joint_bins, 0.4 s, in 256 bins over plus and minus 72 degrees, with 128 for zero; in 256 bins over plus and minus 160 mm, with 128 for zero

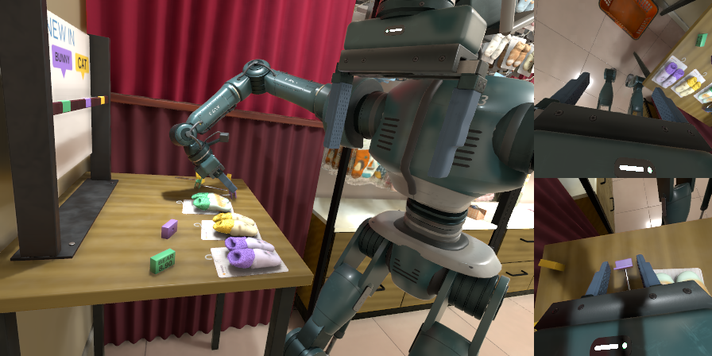R joints -49 112 10 92 -57 93 -163, 243 -464 41, -69 18 -70, 26 97 0, 47. L joints 115 28 -90 98 114 -98 72, 417 81 274, 0 0 -100, 0 -100 0, 110. Torso joints 334. Base. Camera 688 231 304, -62 -74 -26, -78 61 14

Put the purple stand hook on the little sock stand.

127 128 128 128 128 127 128 48 128 128 128 128 128 128 128 255 128 128 128 128
